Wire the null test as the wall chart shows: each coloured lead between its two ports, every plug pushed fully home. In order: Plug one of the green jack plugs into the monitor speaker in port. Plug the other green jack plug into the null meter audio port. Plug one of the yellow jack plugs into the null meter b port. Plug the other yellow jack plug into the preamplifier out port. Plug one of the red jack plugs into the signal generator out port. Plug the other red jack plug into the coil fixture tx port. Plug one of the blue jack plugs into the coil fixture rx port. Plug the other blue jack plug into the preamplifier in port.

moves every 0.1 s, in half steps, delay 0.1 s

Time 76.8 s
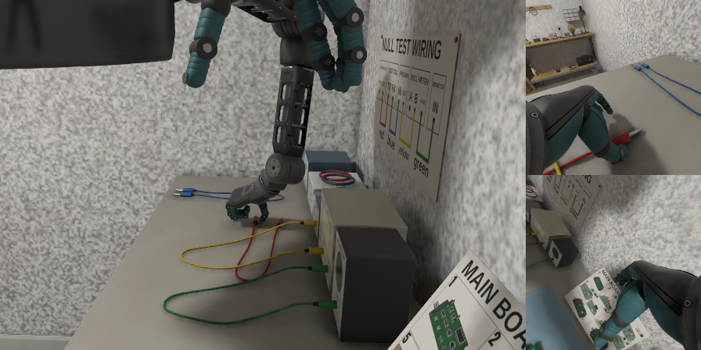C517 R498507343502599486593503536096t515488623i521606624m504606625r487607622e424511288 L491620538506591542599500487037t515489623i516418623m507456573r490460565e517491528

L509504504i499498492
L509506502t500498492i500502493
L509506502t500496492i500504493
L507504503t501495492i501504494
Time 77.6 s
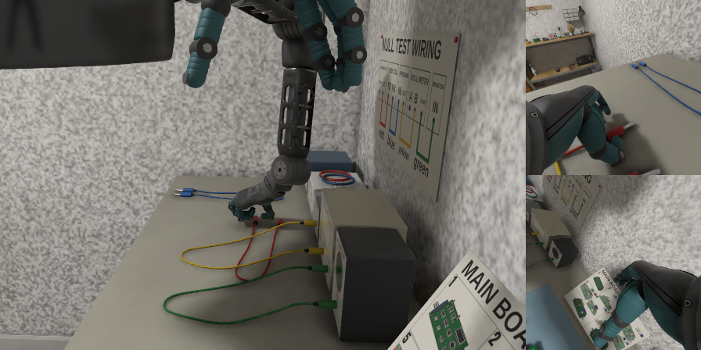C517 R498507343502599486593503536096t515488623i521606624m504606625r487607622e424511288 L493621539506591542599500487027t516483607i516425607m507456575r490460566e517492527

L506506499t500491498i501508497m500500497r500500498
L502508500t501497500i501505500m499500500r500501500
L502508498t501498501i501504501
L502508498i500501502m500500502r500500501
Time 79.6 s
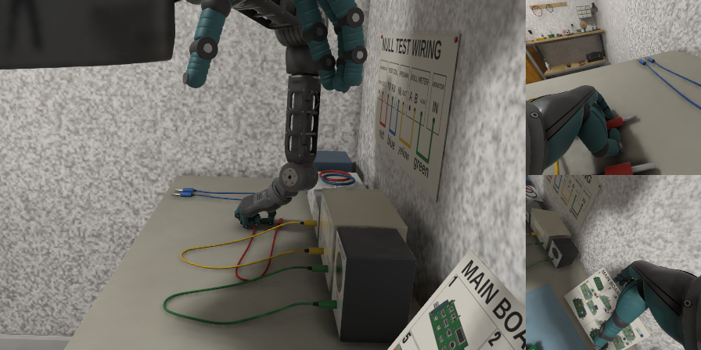C517 R498507343502599486593503536096t515488623i521606624m504606625r487607622e424511288 L496625538501591542600500498009t518471606i518436608m506456574r490460566e518495526

Li501505500
Lt500498500i501505500
Lt499497500i500505500
Lt500499500i500502500
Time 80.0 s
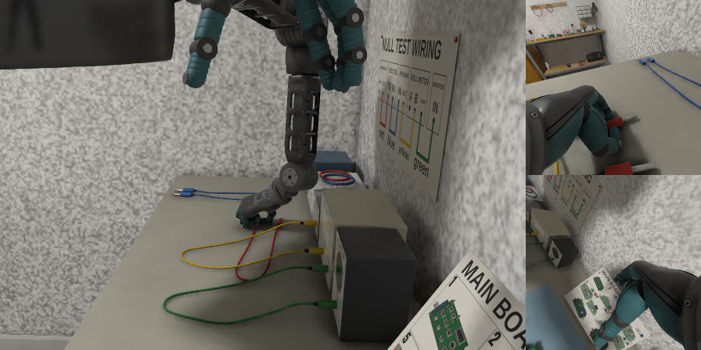C517 R498507343502599486593503536096t515488623i521606624m504606625r487607622e424511288 L495625538501591542600500498005t518469606i519441608m506456574r490460566e518495526

Lt500495498i501505497m500500498r500500498
Lt501491497i502508496m500500497r500500497
Lt500491496i501509495m500500497
Li501509496m500500497r500500497
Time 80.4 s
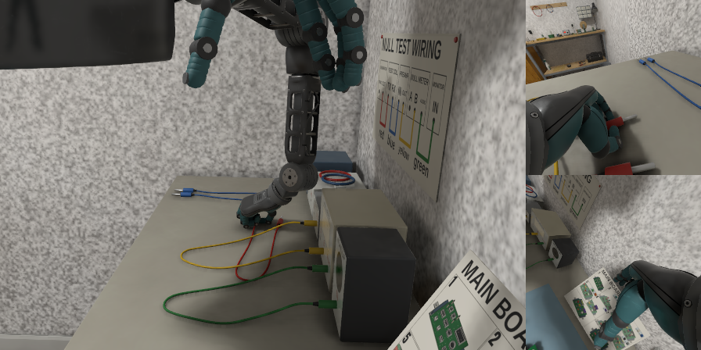C517 R498507343502599486593503536096t515488623i521606624m504606625r487607622e424511288 L495625538501591542600500498003t518467606i519442608m506456572r490460563e518495526

Lm500500497r500500497
Lm500500497
Lm500500497r500499497
L500500498
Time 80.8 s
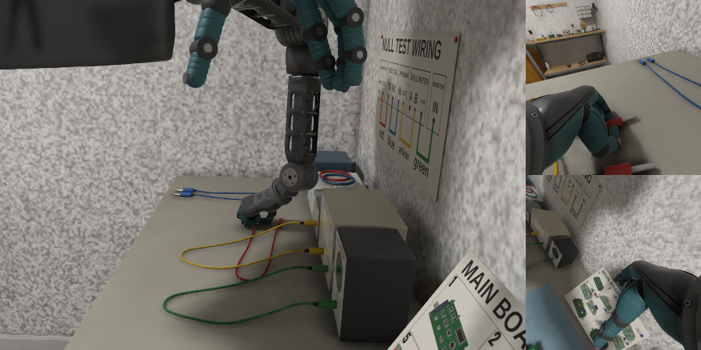C517 R498507343502599486593503536096t515488623i521606624m504606625r487607622e424511288 L495625538501591542600500498002t518466606i518442608m506456568r490460560e518495526

L498492498m500500497r500499497
L498478502500502500500
L501458514500512500500t500495498i501507497m500500497r500499498
L504446530500528500500t501498499i501505498m500499498
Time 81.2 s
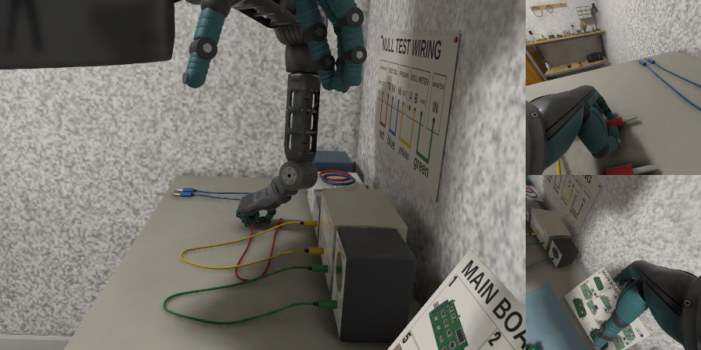C517 R498507343502599486593503536096t515488623i521606624m504606625r487607622e424511288 L495622538501591542600500497002t517466606i518442608m507456565r490459557e518491527

L505442558500544500500r500499500
L507446582500556500500i501505497
L512456604500560500500t500497498
L513472612500562500500
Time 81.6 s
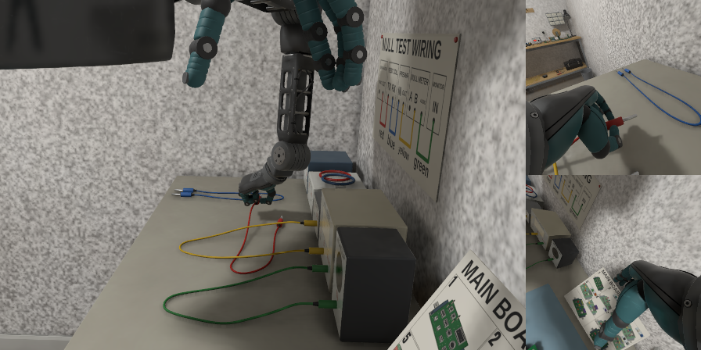C517 R498507343502599486593503536096t515488623i521606624m504606625r487607622e424511288 L497611551515591539594500465003t518467606i518442608m507455563r490457557e514480532

L514484617500562500500i501506497
L514492617500562500500t500495498i502507497
L517496619500562500500t500494497i502508496
L519502619500562500500r500499499
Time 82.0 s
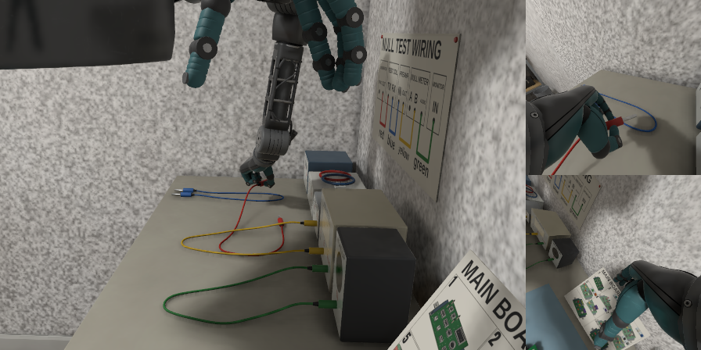C517 R498507343502599486593503536096t515488623i521606624m504606625r487607622e424511288 L502608578532591527566500424003t518467606i519442608m507455563r490457557e513479533

L524508618500562500500t500493497i501509495m500500499
L534514614502562500500t501492496
L544522602502562500500
L549530584500560500500
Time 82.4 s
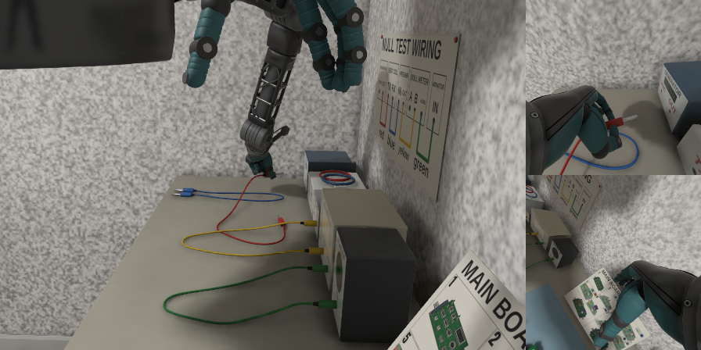C517 R498507343502599486593503536096t515488623i521606624m504606625r487607622e424511288 L509611601541591512527500404003t518466606i519442608m507455563r490456556e511491532

L548536558500550500500
L543534535500536500500
L533528514500520498500
L523518506
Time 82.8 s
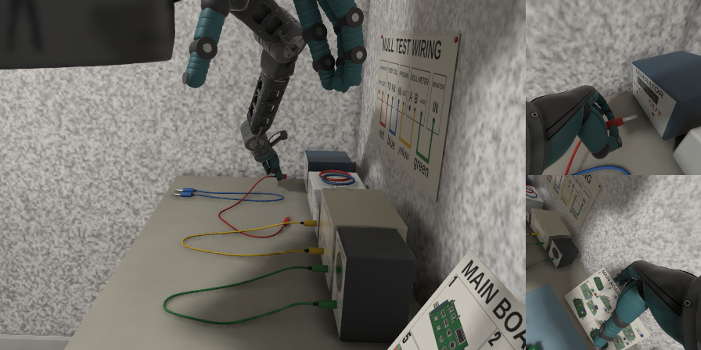C517 R498507343502599486593503536096t515488623i521606624m504606625r487607622e424511288 L517617608541591500500500400003t518466606i519442608m507455563r490456556e505505530

Lt500494497i501508495
Lt500497499i500506497
Lt500498499i501505497m500500501
Lr500501501
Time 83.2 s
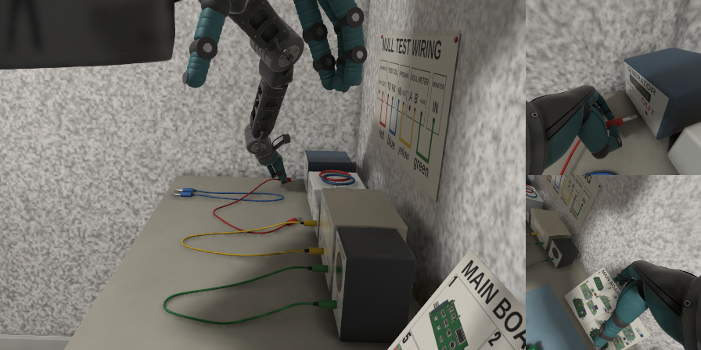C517 R498507343502599486593503536096t515488623i521606624m504606625r487607622e424511288 L519618609542591499499500400003t518467607i518442608m507455563r490456556e505507529

Lt500497498
Lm500500501
hold
hold
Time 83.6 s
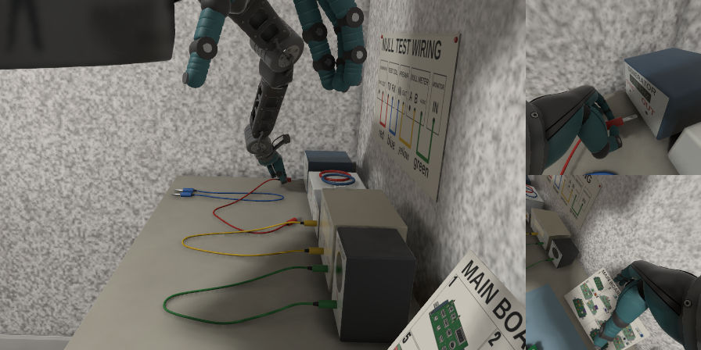C517 R498507343502599486593503536096t515488623i521606624m504606625r487607622e424511288 L519618609542591500499500400003t518467606i519442608m507455564r490457557e505507529

L506500499
L510500498
L514500497
L514500499
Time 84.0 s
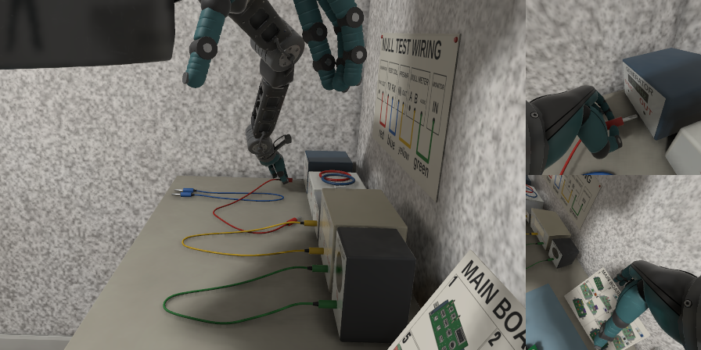C517 R498507343502599486593503536096t515488623i521606624m504606625r487607622e424511288 L520619608542591499499500400003t518467606i519442608m507455564r490457557e505506529

L514498499
L512498500
L510500500
L510500500
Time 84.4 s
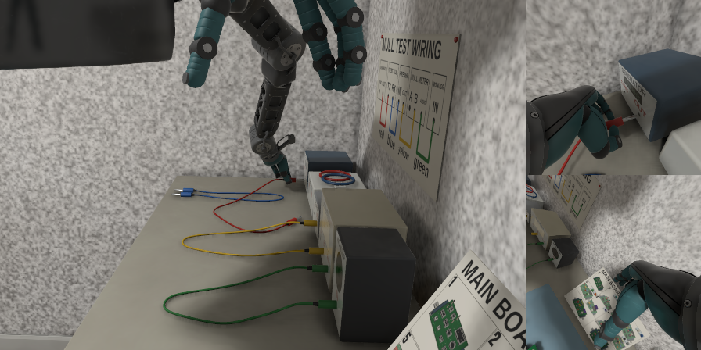C517 R498507343502599486593503536096t515488623i521606624m504606625r487607622e424511288 L523618608542591500499500400003t518467606i519442608m507455564r490457557e506506529

L512500500
L513498502
L508498500
L506498501
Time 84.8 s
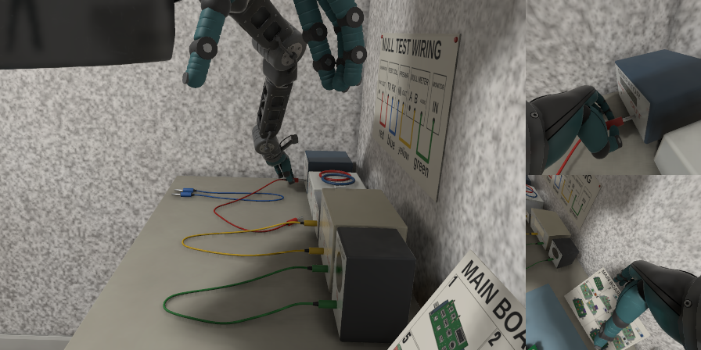C517 R498507343502599486593503536096t515488623i521606624m504606625r487607622e424511288 L525618608542591500499500400003t518467606i519442608m507455564r490457557e506506529

L506498499
hold
L502498500
hold
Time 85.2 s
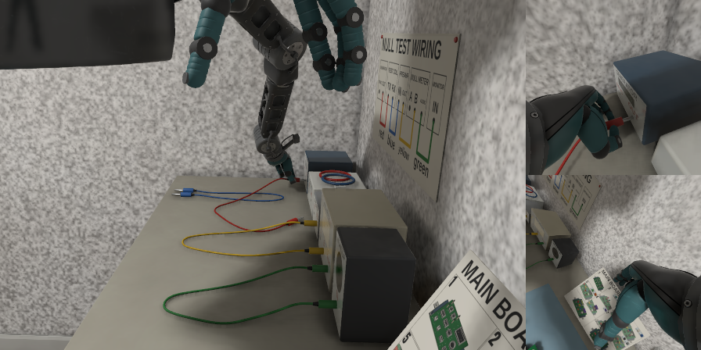C517 R498507343502599486593503536096t515488623i521606624m504606625r487607622e424511288 L526618608542591500499500400003t518467606i519442608m507455564r490457557e507505529

hold
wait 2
L502500500t500494497i501507496r500500501
L506500501t500492496i501509495r499500500
L510500500m500500499r500500499
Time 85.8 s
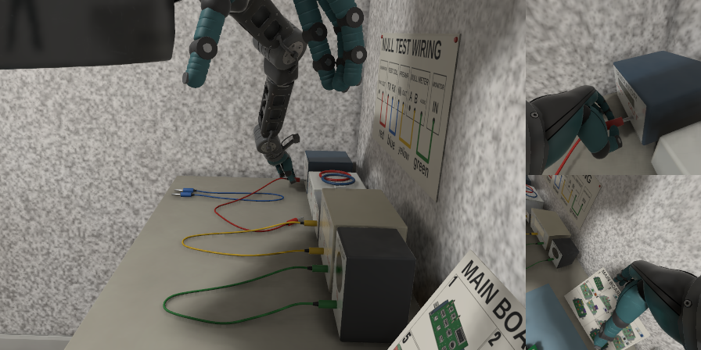C517 R498507343502599486593503536096t515488623i521606624m504606625r487607622e424511288 L526618608542591500499500400003t518467606i518442608m507455564r490457557e507505529

L512500500t501492496
L514498499t501490495i502511494
L514498499t502488494i503513493
L516498499t502487493i503514492r500499500
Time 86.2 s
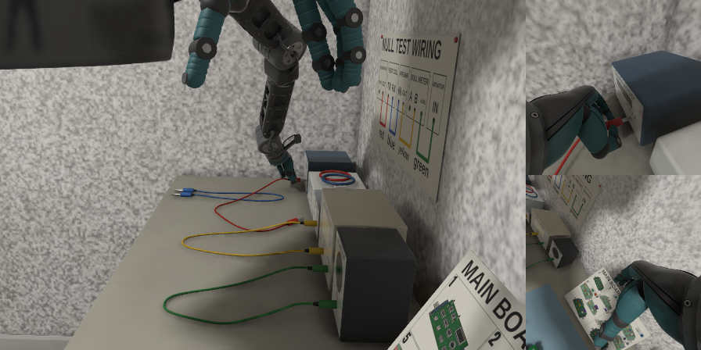C517 R498507343502599486593503536096t515488623i521606624m504606625r487607622e424511288 L527618608542591500499500400002t517466606i518442608m507455563r490457556e507505529

L520498500t502485492i503516491
L522498500t503483491i504517490
L520498500i504518489
L520498498t503483490
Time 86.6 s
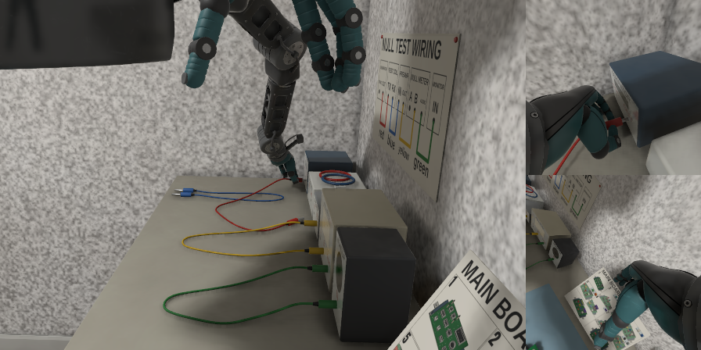C517 R498507343502599486593503536096t515488623i521606624m504606625r487607622e424511288 L528618608542591500500500400002t517466606i518442608m507455563r490457556e507506529

L522498500
L524498499
L526498499
L528496499
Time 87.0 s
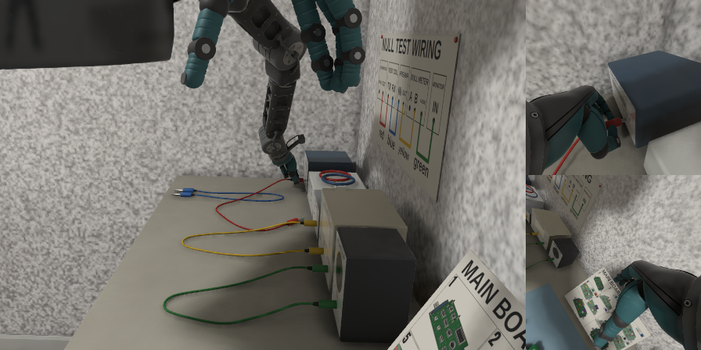C517 R498507343502599486593503536096t515488623i521606624m504606625r487607622e424511288 L529618608542591500500500400001t516465605i518442608m507455563r490457556e507506528

L533496500501502496500
L531498500
L526498499499500496500
hold
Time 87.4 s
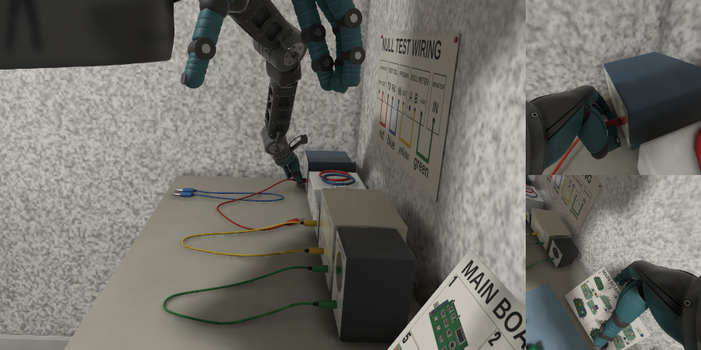C517 R498507343502599486593503536096t515488623i521606624m504606625r487607622e424511288 L532618608543591500499500400001t516465605i518442608m507455563r490457556e507506528

L522496500
hold
hold
L510498500t503488494i503513493
L500500500t501496498i501504498
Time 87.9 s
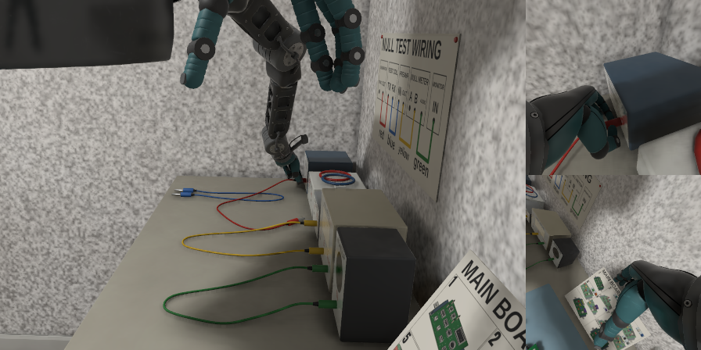C517 R498507343502599486593503536096t515488623i521606624m504606625r487607622e424511288 L532618608543590499500499400002t516465605i518442608m507455563r490457556e507506528

L498500500t500501500i500499500
Lt500504500i500497500
L502498500t499506500i499495500m500500501
L500496498t500509500i499491499m500501505r500502504
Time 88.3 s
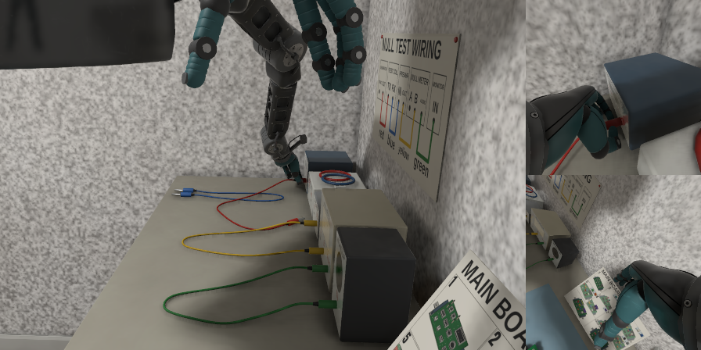C517 R498507343502599486593503536096t515488623i521606624m504606625r487607622e423511288 L532618608544590499499500400007t516469606i518438608m507455563r490457556e507507528

L491488498t501505501m500502507r500501505
L481480496i499497500m500501507r500501505
L470470483t501499500m500500506r500501505
L463466466i500501500r500501504
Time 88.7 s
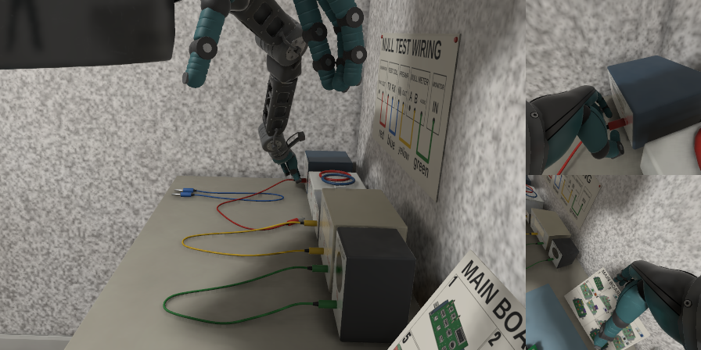C517 R498507343502599486593503536096t515488623i521606624m504606625r487607622e424511288 L528614607544590500499500400015t517474606i517432608m507457572r490458562e509501530

L460466440500494500500r500501504
L462470416500488500500r500501502
L466478398500480500500
L472486393498476500500m500500501
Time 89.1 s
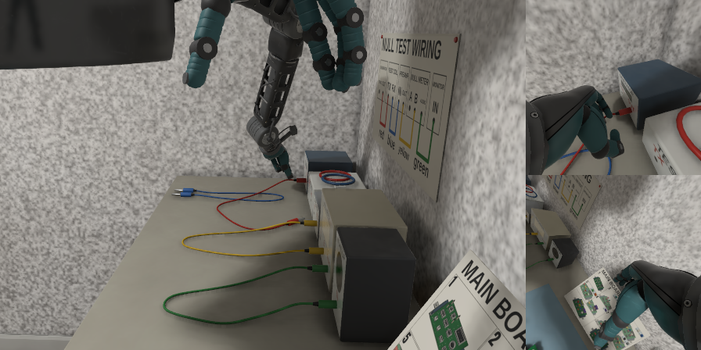C517 R498507343502599486593503536096t515488623i521606624m504606625r487607622e424511288 L520608592544590504508501400014t517473606i517433607m507457574r490460566e512485532

L479494390498474500500
L483498389498472500500
L485502389500472500500
L485504389500472500500
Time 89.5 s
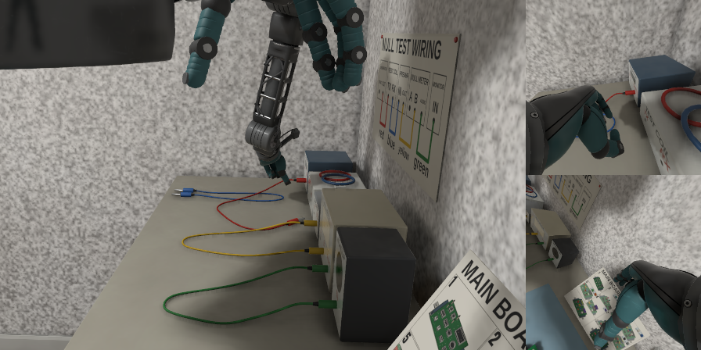C517 R498507343502599486593503536096t515488623i521606624m504606625r487607622e424511288 L516607566541590513529501404014t517473606i517433607m507457574r490460566e513477533

L487506390500472500500
L487508390498472500500
L487512390498474500500
L488516394500474500500
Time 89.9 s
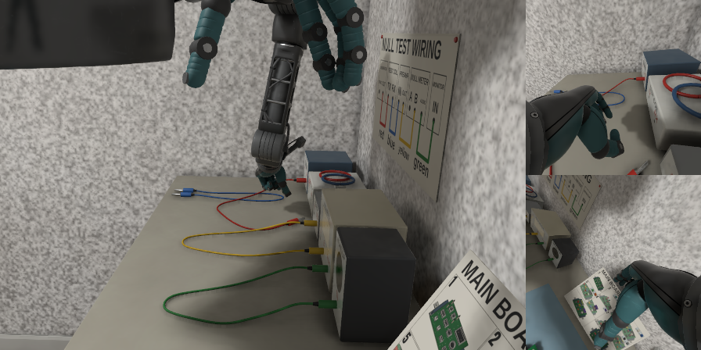C517 R498507343502599486593503536096t515488623i521606624m504606625r487607622e424511288 L513608547538590519545500411014t517473606i517433607m507457574r490460566e514480532

L491520410500472500500
L494522428500472500500
L495524454500478500500
L497524474500484500500
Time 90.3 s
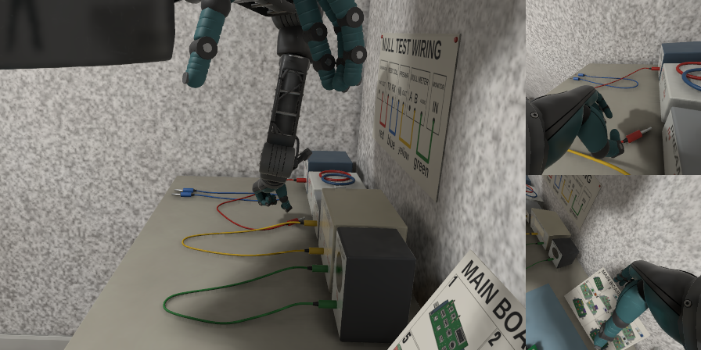C517 R498507343502599486593503536096t515488623i521606624m504606625r487607622e424511288 L511612532534590526561500421014t517473606i517433607m507457574r490460566e516488529

L500516490500490500500
hold
hold
L500500502
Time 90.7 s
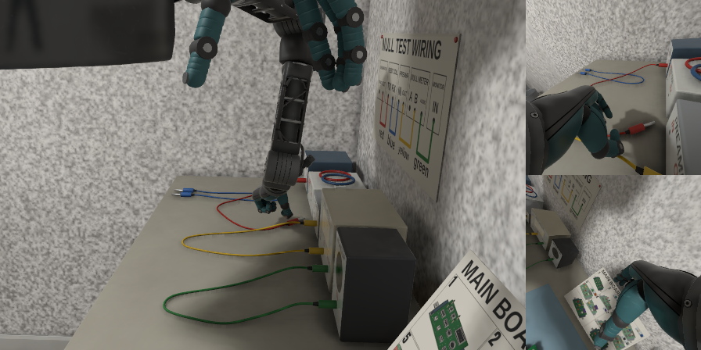C517 R498507343502599486593503536096t515488623i521606624m504606625r487607622e424511288 L511614531533590528565500424014t517473606i517433607m507457574r490460566e517490528

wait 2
L512506512
L528512521
L540526529
L540538529
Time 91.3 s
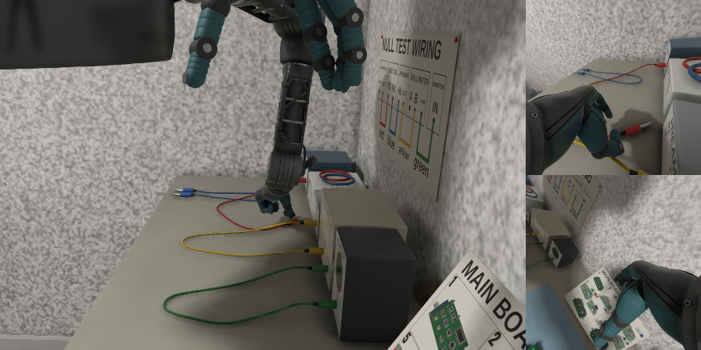C517 R498507343502599486593503536096t515488623i521606624m504606625r487607622e424511288 L516617534533590528564500424014t517473606i517433607m507457574r490460566e517491528

L529542523
L517538513
L505528505
L502516502e506512491
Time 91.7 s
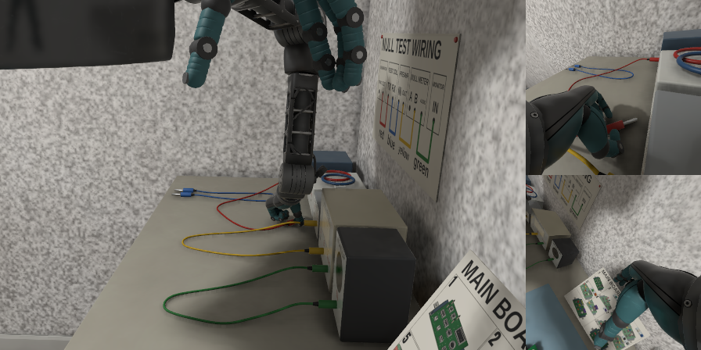C517 R498507343502599486593503536096t515488623i521606624m504606625r487607622e424511288 L520624537533590528565500424014t517473606i517433607m507457574r490460566e518497525

L500506502
Lt500500501
hold
hold
